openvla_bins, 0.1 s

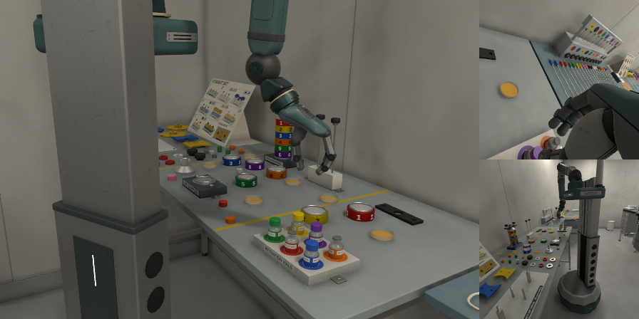R 155 14 911, -1 96 27, 88 14 -45, 29, tips 15 25 124, 24 68 126, 7 69 125. Base. Camera 444, 1 -96 -27

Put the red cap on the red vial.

120 129 137 128 126 128 77 128 128 128 128 128 128 128 128 128 128 128 128
